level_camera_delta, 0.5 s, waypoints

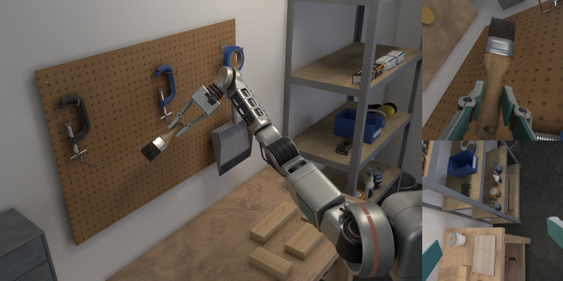R 926 525 1336, -5 73 68, 82 42 -40, 144. L -152 625 1368, -75 60 -27, -66 -69 29, 26. Camera 1176, -2 44 90, 100 4 0

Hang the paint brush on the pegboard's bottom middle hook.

R500500500500500500501 L507513500533477497474
